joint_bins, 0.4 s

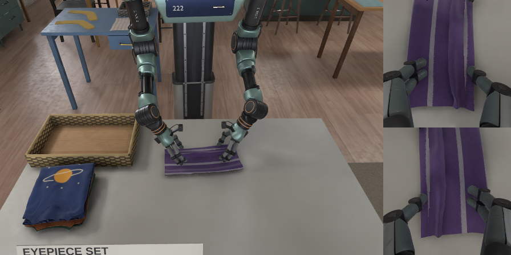R joints -22 -5 91 29 -67 -15, 281 -85 32, 8 52 -85, 100 0 10, 75, tips 0 -47 145, 12 46 147, -12 46 147. L joints -22 -5 91 29 -68 -15, 280 85 33, 8 -52 -85, -100 0 -9, 76, tips 0 47 145, 12 -46 147, -12 -46 147. Torso joints 932. Base. Camera 1075 -114 872, -75 7 -66, 9 100 0

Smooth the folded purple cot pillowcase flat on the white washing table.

128 128 124 129 131 126 153 128 128 128 128 128 128 128 128 128 127 129 124 130 133 124 152 128 128 128 128 128 128 128 128 128 128 128 128 128
